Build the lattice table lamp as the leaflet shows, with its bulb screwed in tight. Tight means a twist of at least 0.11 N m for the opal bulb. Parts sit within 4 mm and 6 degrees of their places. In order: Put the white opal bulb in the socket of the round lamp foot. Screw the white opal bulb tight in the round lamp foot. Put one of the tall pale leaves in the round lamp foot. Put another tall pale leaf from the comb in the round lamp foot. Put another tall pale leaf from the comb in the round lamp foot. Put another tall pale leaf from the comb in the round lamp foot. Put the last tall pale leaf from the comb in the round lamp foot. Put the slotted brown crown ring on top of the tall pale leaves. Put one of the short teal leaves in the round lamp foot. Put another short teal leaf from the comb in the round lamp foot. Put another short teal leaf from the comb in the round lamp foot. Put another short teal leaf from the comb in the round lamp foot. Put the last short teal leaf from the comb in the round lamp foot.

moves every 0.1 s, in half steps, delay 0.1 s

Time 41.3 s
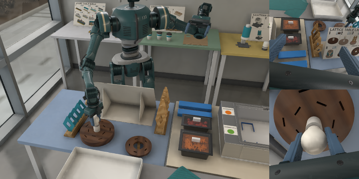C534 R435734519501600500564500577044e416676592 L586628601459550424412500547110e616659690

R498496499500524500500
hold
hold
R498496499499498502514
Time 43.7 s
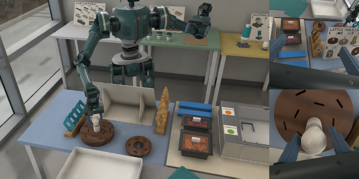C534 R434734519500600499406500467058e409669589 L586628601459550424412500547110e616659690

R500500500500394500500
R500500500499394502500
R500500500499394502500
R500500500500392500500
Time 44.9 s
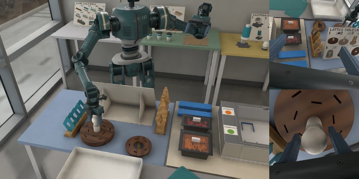C534 R434734519500600500586500450058e407664588 L586628601459550424412500547110e616659690

R500500500500436500500
hold
R500500500500496500500
R500500500500500500460
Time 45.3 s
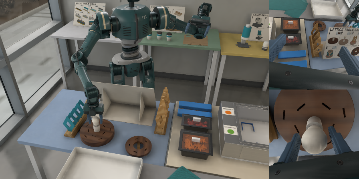C534 R434734519500600499600500496058e407663587 L586628601459550424412500547110e616659690

R500500500500500500460
R500500500500500500460
R500500500500500500460
R500500500500500500490
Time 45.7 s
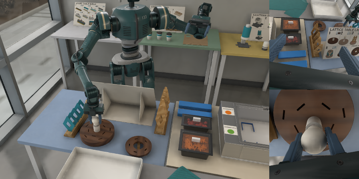C534 R434734519500600499600500496044e407663587 L586628601459550424412500547110e616659690

R500500500500500500490
R500500500500500500490
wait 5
R500500500500544500500
R500500500500588500500
R500500500500608500500
R500500500500606500500
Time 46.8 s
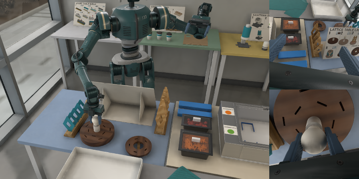C534 R434734519500600499594500465043e407663587 L586628601459550424412500547110e616659690

R500500500500606500500
R500500500500610500500
R500500500500608500500e507514505
R500500500500606500500
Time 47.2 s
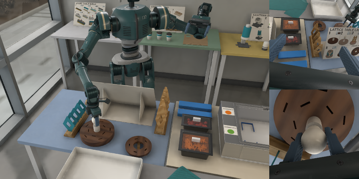C534 R434734519500600499541500409043e407665588 L586628601459550424412500547110e616659690

R501500498498606499500
R501500498498608499500
R501500498498610499500
R501500498498608499500
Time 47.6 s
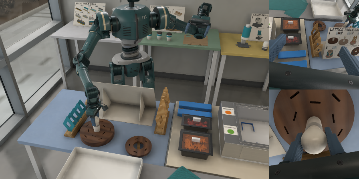C534 R434734519500600500464500407043e408667589 L586628601459550424412500547110e616659690

R500500497498606499500
R500500497498606499500
R500500497498608499500
R500500497500608500500e511512505
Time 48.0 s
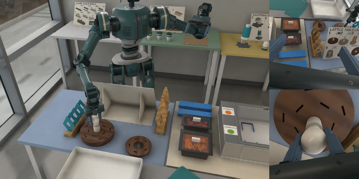C534 R434734519500600500408500460043e409669589 L586628601459550424412500547110e616659690

R500500497500608500500
R500500497498608499500
R500500497498608499500
R500498497500608500500
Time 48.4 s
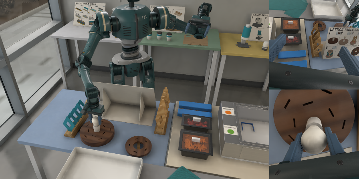C534 R434734519500600500407500538043e411671590 L586628601459550424412500547110e616659690

R500498497498608499500
R500498497498608499500
R498498496498608499500e514514505
R498498496498608499500
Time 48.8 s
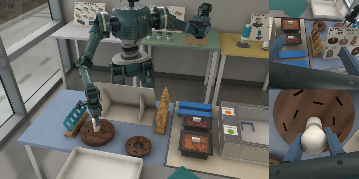C534 R434735519500600500462500592043e413673591 L586628601459550424412500547110e616659690

R498498496498608499500
R500498497498606499500
R497498498498608499500
R498498499498600499500
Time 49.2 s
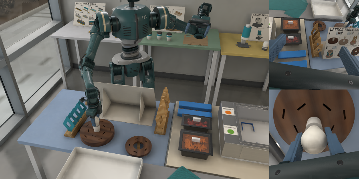C534 R435735519500600500539500592043e416675592 L586628601459550424412500547110e616659690

R498498499499564502500
R498498499499524502500
hold
hold
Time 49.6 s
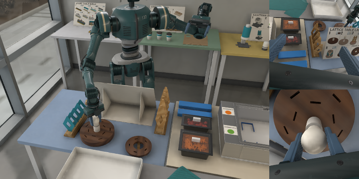C534 R435735519500600500577500564043e417677592 L586628601459550424412500547110e616659690

R498498499499500502514
hold
R500500500500500500500
hold
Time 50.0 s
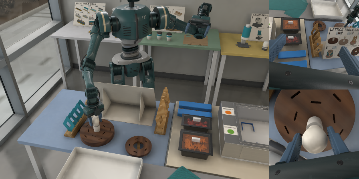C534 R434734519500600499577500563057e417676592 L586628601459550424412500547110e616659690

R500500500500492500500
R500500500500456500500
R500500500500418500500
R500500500500398500500
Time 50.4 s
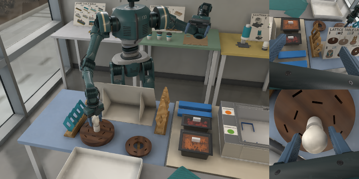C534 R434734519500600499568500573057e416676592 L586628601459550424412500547110e616659690

R502500501500392500500e491494499
R500500500500394500500
R500500500500394500500
R500500500499394502500
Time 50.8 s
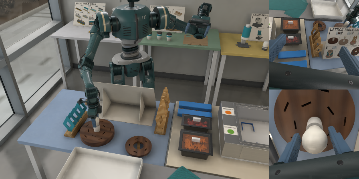C534 R434734519500600500508500600057e414674591 L586628601459550424412500547110e616659690

R500500500499394502500
R500500500500394500500
R500500500500392500500
R500500500500392500500
